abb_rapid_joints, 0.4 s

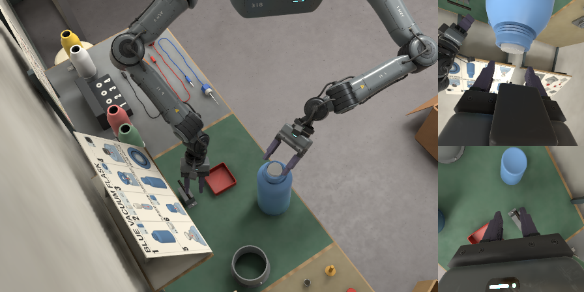R joints 87 47 -120 94 -46 -28 -54, 563 -338 145, 42 -16 -90, 6 -98 20, 38. L joints 63 32 -78 103 -27 -29 -100, 576 -58 316, 57 -64 -52, 74 67 0, 67. Torso joints 498. Camera 1210 -149 1627, -48 -6 -88, 5 100 -9
T_ROB_R: MoveAbsJ [87.0,47.2,-120.2,93.7,-46.3,-28.2,-53.5], vmax, fine, tool0;
T_ROB_R: g_MoveTo 37.6;
T_ROB_L: MoveAbsJ [62.6,31.7,-77.8,102.9,-26.9,-29.1,-100.5], vmax, fine, tool0;
T_ROB_L: g_MoveTo 67.2;
Set_torso [497.6];

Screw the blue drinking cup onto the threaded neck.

T_ROB_R: MoveAbsJ [74.6,37.3,-121.0,77.0,-20.5,-50.0,-44.6], vmax, fine, tool0;
T_ROB_R: g_MoveTo 94.0;
T_ROB_L: MoveAbsJ [62.8,32.8,-77.4,101.7,-26.2,-25.2,-101.9], vmax, fine, tool0;
Set_torso [499.6];
